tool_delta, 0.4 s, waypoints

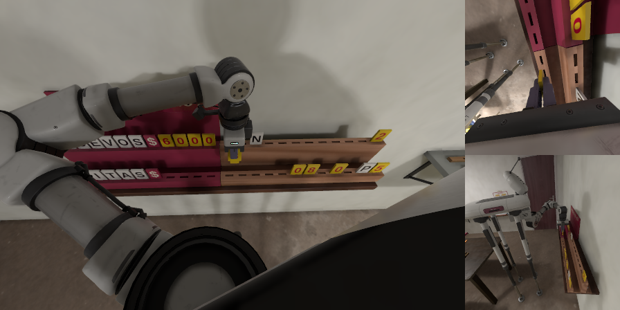R 4 401 317, 1 100 0, -2 0 100, 5. Base. Head -23 52. Camera 1427, 0 79 61, 100 0 0

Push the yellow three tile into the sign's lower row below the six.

R666498502500500500495 B500500500 E500500
